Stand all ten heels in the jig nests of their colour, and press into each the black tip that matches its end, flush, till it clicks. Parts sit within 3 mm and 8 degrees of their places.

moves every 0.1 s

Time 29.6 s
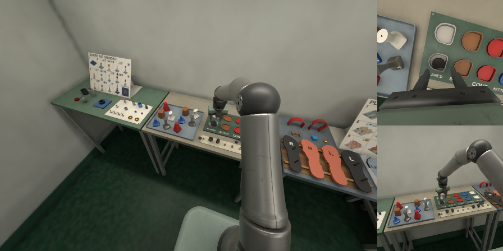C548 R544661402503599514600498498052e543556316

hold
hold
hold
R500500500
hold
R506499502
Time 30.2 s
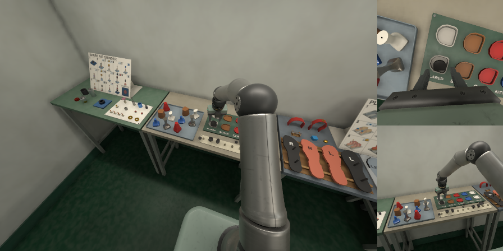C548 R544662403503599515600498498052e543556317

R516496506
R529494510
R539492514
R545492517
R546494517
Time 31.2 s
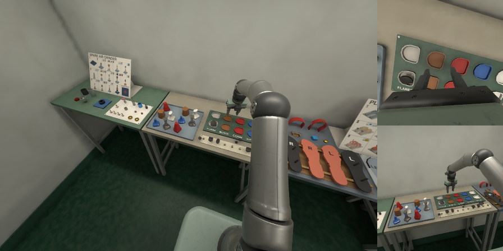C548 R574658413502599514600498498052e558566322

hold
R489500496
R476501491500501501500
R464501487
R457503484500501501500
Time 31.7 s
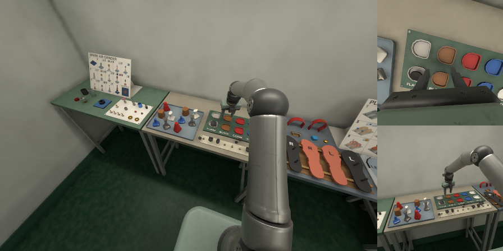C548 R562659409502599515600499497052e554562320

R453504483501501502500
R456505484
R467506488500500501500
R478507492500500501500
R490505496
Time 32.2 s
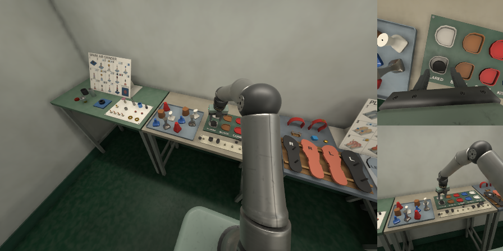C548 R544662403500599516600501496052e545556317

hold
hold
hold
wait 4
R500507502500501500500
R500515503
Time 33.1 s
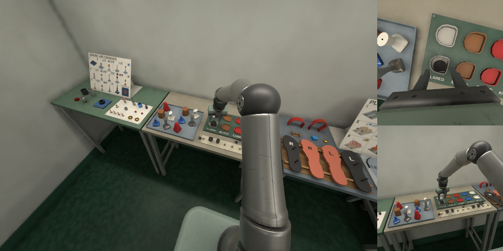C548 R544663403499599516600501496052e544557317

R500517503
R500514502
R500511502
R500510502
R500506501
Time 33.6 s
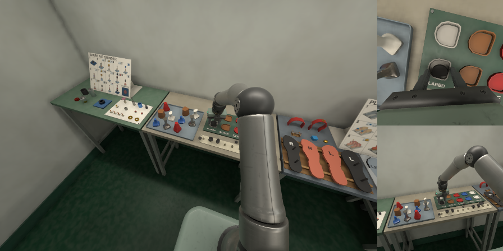C548 R544671404500599516600501495052e544561320

R500501500500500500460
R500500500500500500460
R500500501500500500460
R500500500
hold
hold
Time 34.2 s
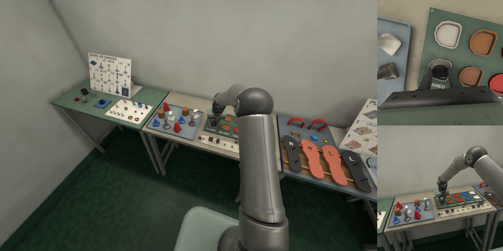C548 R544671404499599516600501495038e544561321

hold
R500494500
R501490498499499500500
R506490487496494498500
R512493475492488496500
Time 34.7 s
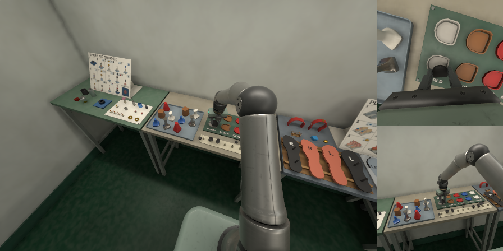C548 R545668400501599512600499502038e545559319

R516494464488482495500
R519493457485478494500
R521493454484477494500
R521493454483477494500
R521495456483477494500
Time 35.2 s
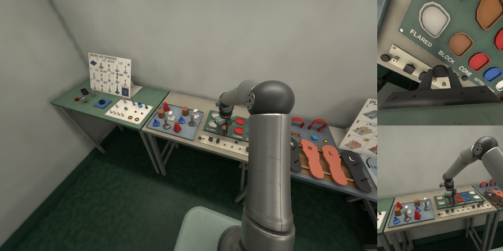C548 R556664376512598486590496543038e548552313

R519497460485479494500
R515500469488483496500
R510503480491488498500
R505503490495494499500
hold
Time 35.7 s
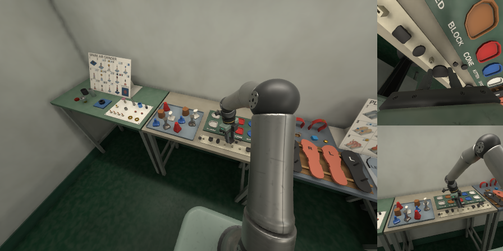C548 R562664364521594474577500563038e549550311

hold
hold
R506503494
R511505487500499500500
R511505487
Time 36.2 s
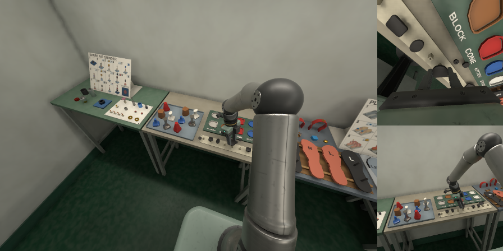C548 R564666361521594474577500564038e550549310

R507505492
R503506497
R501507499
R500507500
R500507500
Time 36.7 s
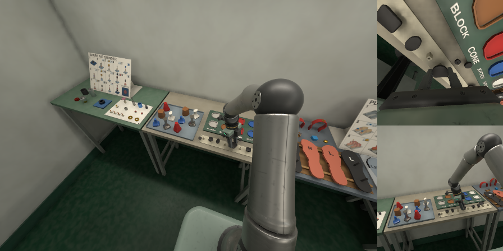C548 R566669359521594474577500564038e550550311

hold
hold
R500500500
hold
R500500500500500500512
hold
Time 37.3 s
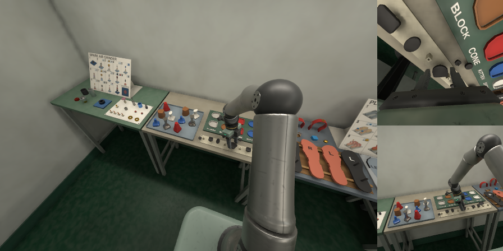C548 R566670359522594474577500564050e551550311

hold
hold
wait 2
R492492503501500501497
R480485508502500502500
R464484515503500503500
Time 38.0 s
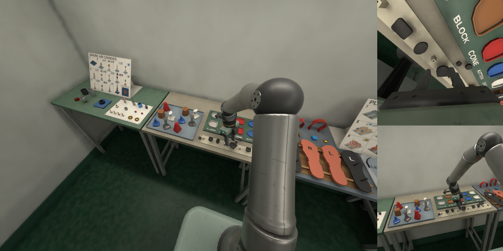C548 R560666362520595476577500564047e549549310

R451486521504500503500
R444487523505501504500
R443487523505501504500
R444487524505500504500
R443487524505500505500
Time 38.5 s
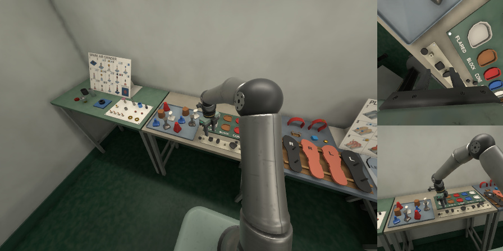C548 R529658375513598485577500563047e540549311

R443487524505500505500
R444487523505501504500
R443487523505501504500
R444487523506500504500
R446490524506500505500
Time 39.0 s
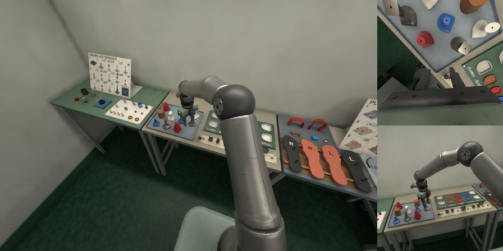C548 R498651389505600495578500563047e528555315

R448492522505500505500
R459497517504501503500
R472502511503501502500
R486502506
R496501502501500501500
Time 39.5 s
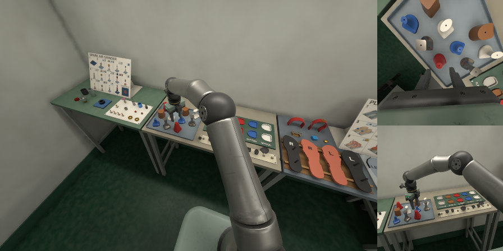C548 R482651396500600500578500562047e519563318

hold
hold
R500510501500498500500
R499519500500497500500
R499523500500498500500
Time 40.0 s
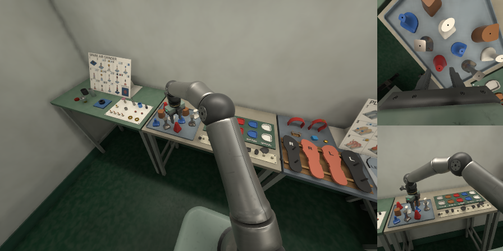C548 R482656395500600500577500564047e519565319

R499522499500498500500
R499519500
R500515500
R500508500
R500502500500500500460
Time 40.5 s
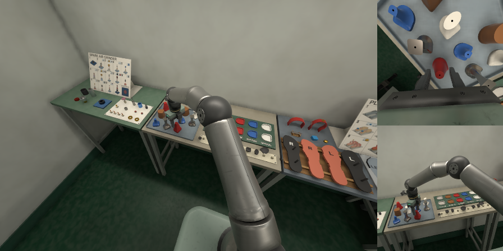C548 R481664395500600500576500565044e519569321

R500500500500500500460
R500500500500500500471
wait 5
R500495500
R502489500
R514486499500499500500
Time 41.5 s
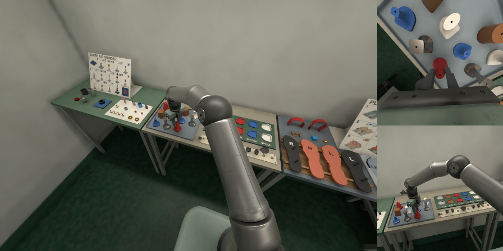C548 R482661395500600500576500565027e519567321

R529488499500498500500
R544490499500497500500
R553492498499496500500
R557494498500496500500
R558496498500496500500
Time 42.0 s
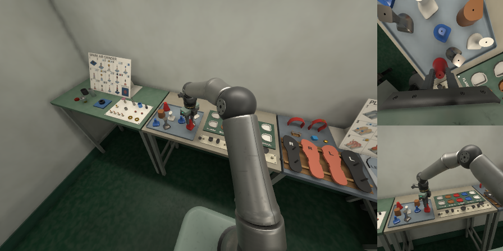C548 R506656394500600500572500570027e533558317

R558496497500496500500
R559497497500496500500
R558497498500496500500
R558498498499496499500
R559497498500497499500
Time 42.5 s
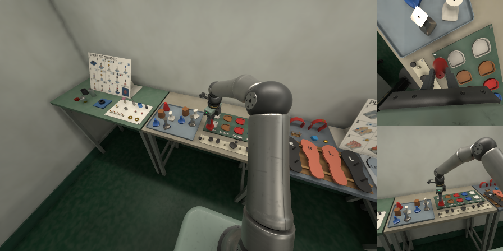C548 R538655393500600500566500575027e550553314

R559497497500497500500
R559498497500496500500
R558499498500496500500
R556500498500496499500
R552502498500496499500
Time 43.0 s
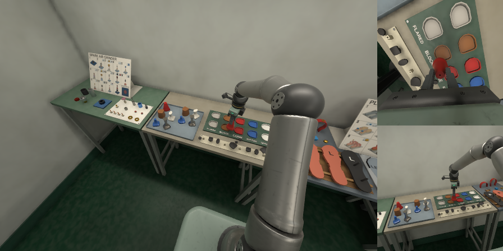C548 R570654391500600500560500580027e565553311

R540504499
R527505499500498500500
R513504499
hold
hold
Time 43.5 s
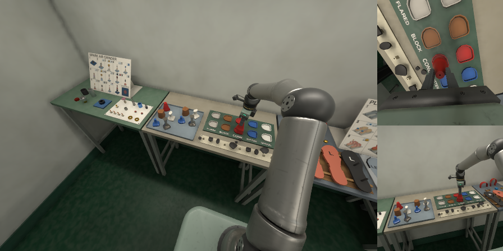C548 R583656390500600500558500582027e571555310

hold
R499507501500500501500
R499514501
R499515501
R499512500
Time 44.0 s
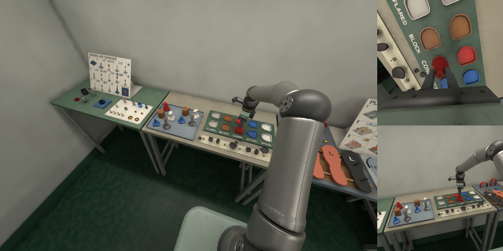C548 R583661390499600500558500582027e572558312

R500507499
hold
hold
R500501500500499500515
hold
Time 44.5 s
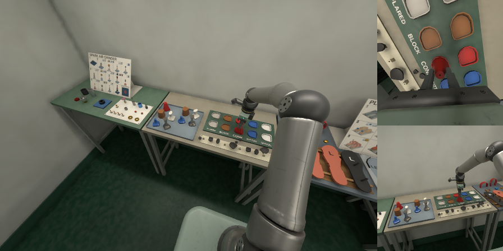C548 R583662390500600500557500582042e572558312

hold
hold
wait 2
R496489502500501501500
R489480506501501502521
R472482513503501503500
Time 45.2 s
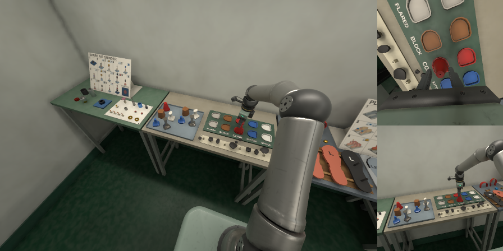C548 R581658391498600501558500582054e571557312

R456489520504501505500
R449493525504501506500
R447496525504502506500
R447498525504502505500
R447497525505502505500
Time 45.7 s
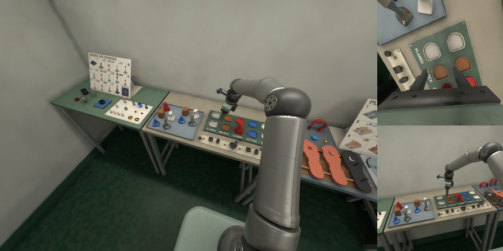C548 R554654404489599508560500580063e563559317

R447497525505502506500
R447498525505502506500
R447498525504502506500
R447497525504502506500
R448498525505501506500
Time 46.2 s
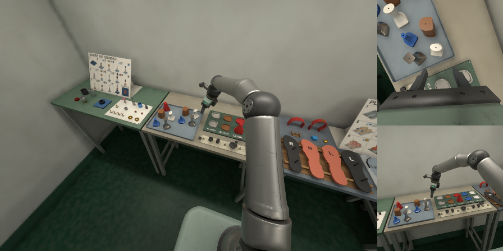C548 R525653419479596517563500577063e551567324

R448499524505501506500
R449500524505502505500
R453502522504502505500
R464504517503501504500
R477506512503501503500
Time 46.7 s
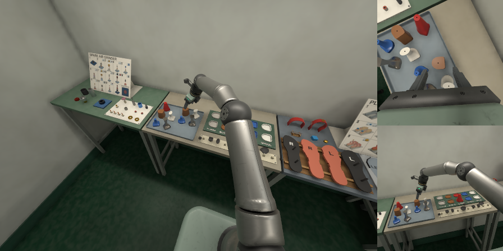C548 R499653431471592525565500576063e538581330

R489504506502501502500
hold
R500500500
hold
R500501500
R499509501
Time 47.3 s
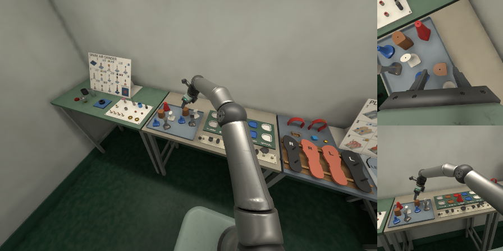C548 R496654433469591527566500575063e537583331

R497518501500501500500
R496522502
R497520502
R498518502
R498514502
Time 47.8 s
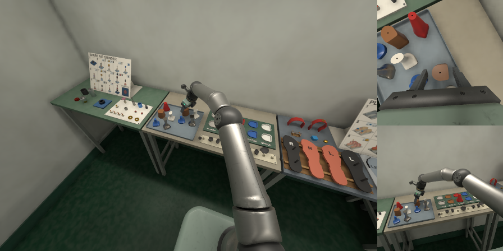C548 R495665433470591527566500575063e535589333

R499508501
R500502500500500500460
R500500500500500500460
R500500500500500500460
R500500500500500500490
R500500500500500500490
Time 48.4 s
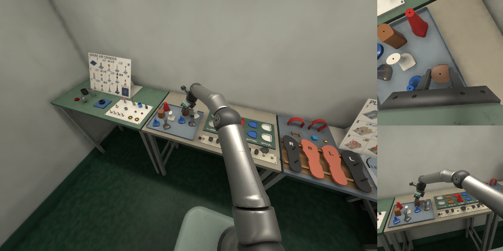C548 R494667434470591527566500575043e535591333

R500500500500500500490
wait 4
R500495500
R500488500500501500500
R505478499500506500500
R512470498499512499500
R524464497498518499500
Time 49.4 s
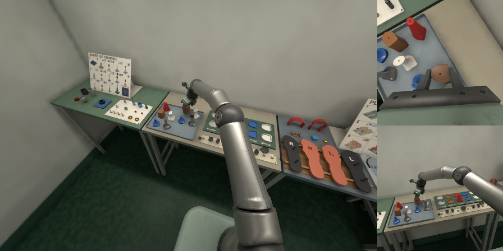C548 R497658433473592529573500568043e535583331

R535463495497523499500
R547471493498526499500
R554483491499526499500
R557497490500524499500
R557505491500522499500
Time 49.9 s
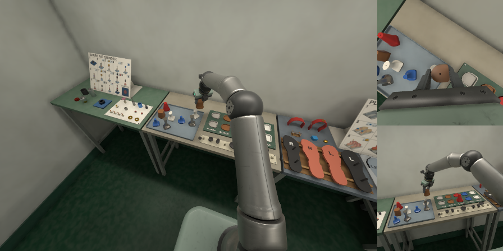C548 R522646429489593536596500528043e541564322

R557510491500521500500
R557512490501520500500
R556513490501520499500
R556513490501520499500
R553515490501520500500
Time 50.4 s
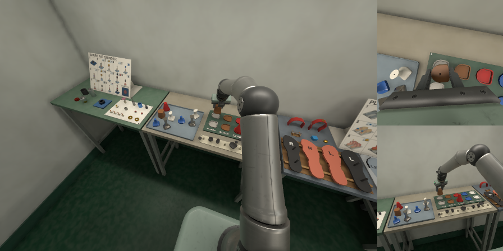C548 R554653423505592538599500489043e547559319

R549514491501519500500
R537513494501515500500
R524512496501510499500
R512507498501505499500
hold
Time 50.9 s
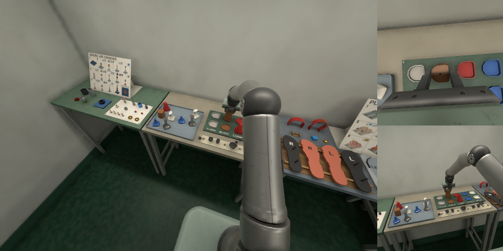C548 R572659420514591538594500465043e549561320

hold
hold
hold
hold
R499507500500501500500
R499513500499503500500
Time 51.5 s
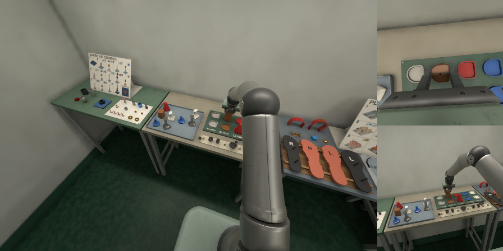C548 R571661420515591538593500464043e548561320

R499515500
R500512499
R500506499
R500502500
hold
hold
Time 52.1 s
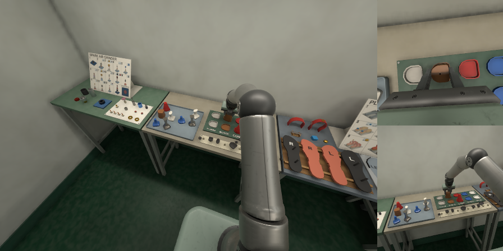C548 R571665420515592537593500463043e548564322

R500501500500500500515
hold
hold
hold
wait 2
R500486500
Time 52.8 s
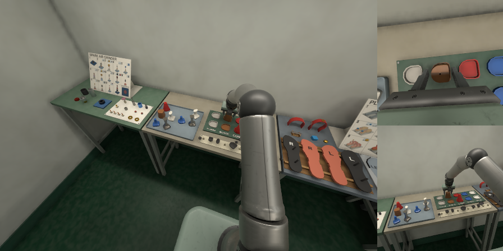C548 R571665420515592537593500463058e548564322

R497471500500500500505
R484460501501499500500
R469460502502498500500
R454471502502498499500
R445484502502498499500
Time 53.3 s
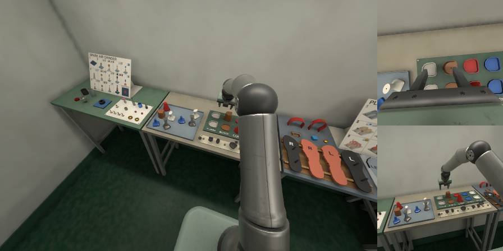C548 R559647421515591540594500465063e540555316

R440495503503498499500
R439501502504497499500
R439504502503497499500
R439504503503497499500
R440503503504497499500
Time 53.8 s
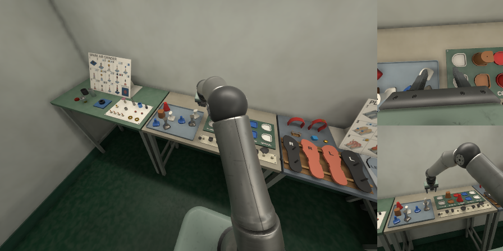C548 R525647422514588546595500470063e521556314

R439503502504497500500
R440504502503498499500
R440504503503498499500
R439504503504497499500
R440504503504497499500
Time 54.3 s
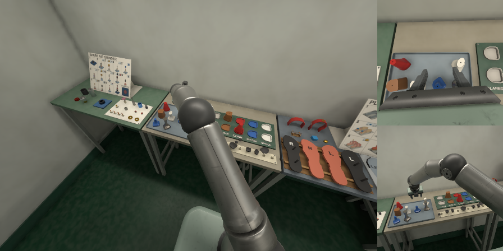C548 R492649424513584552597500475063e503565312

R439504502503497499500
R440504502503497499500
R442505503504497500500
R445507503503497500500
R458509502502498499500
